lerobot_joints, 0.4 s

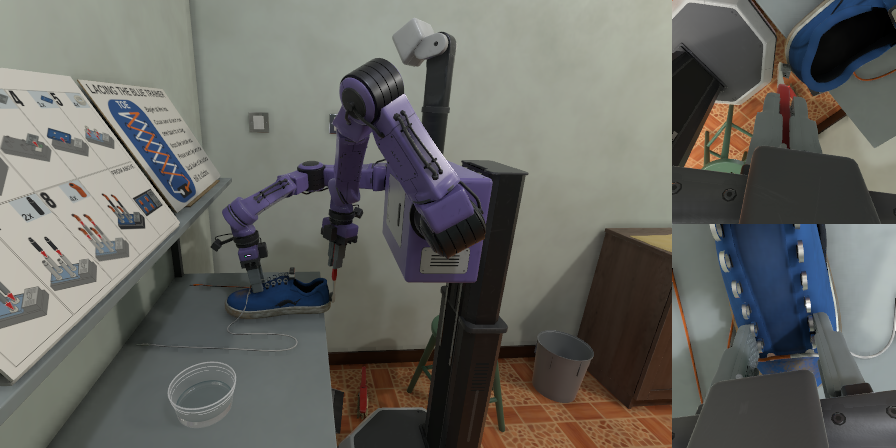R joints 89 18 81 80 -48 -105 -92, 498 -35 84, -18 -2 -98, -11 99 0, 47. L joints 148 0 59 128 -37 -49 150, 279 -25 153, 9 -1 -100, 67 -74 7, 9. Torso joints 738. Base. Camera 321 885 567, -4 -95 -31, -100 4 2
{"right_j1.pos": 88.5, "right_j2.pos": 18.1, "right_j3.pos": 81.3, "right_j4.pos": 80.0, "right_j5.pos": -48.2, "right_j6.pos": -104.8, "right_j7.pos": -92.1, "right_grip.pos": 50, "left_j1.pos": 148.3, "left_j2.pos": 0.1, "left_j3.pos": 59.3, "left_j4.pos": 128.3, "left_j5.pos": -37.4, "left_j6.pos": -48.7, "left_j7.pos": 149.5, "left_grip.pos": 10, "t1.pos": 738.3, "forward.pos": 0.0, "left.pos": 0.0, "turn_left.pos": 0.0}

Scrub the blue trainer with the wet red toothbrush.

{"right_j1.pos": 88.0, "right_j2.pos": 17.9, "right_j3.pos": 81.1, "right_j4.pos": 79.8, "right_j5.pos": -48.8, "right_j6.pos": -104.2, "right_j7.pos": -92.0, "right_grip.pos": 40, "left_j1.pos": 146.7, "left_j2.pos": 7.0, "left_j3.pos": 54.6, "left_j4.pos": 130.8, "left_j5.pos": -41.6, "left_j6.pos": -46.7, "left_j7.pos": 142.8, "left_grip.pos": 0, "t1.pos": 737.9, "forward.pos": 0.0, "left.pos": 0.0, "turn_left.pos": 0.0}
